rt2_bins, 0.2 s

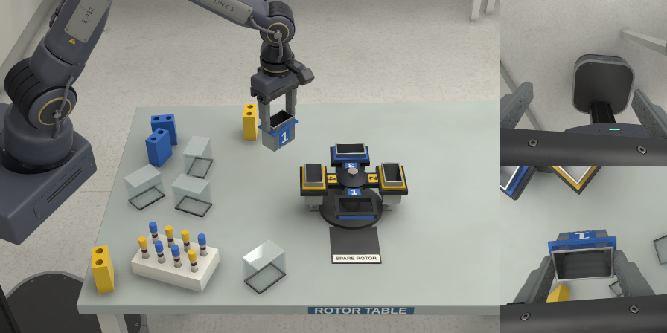R 327 -591 185, 0 1 -100, -94 34 1, 63. L 434 186 362, 0 0 -100, 0 -100 0, 110. Base. Camera -719 -1106 1015, 67 38 -64, 45 -89 -5

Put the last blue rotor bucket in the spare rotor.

0 116 98 131 128 128 99 134 128 128 128 128 128 128 0 128 128 128
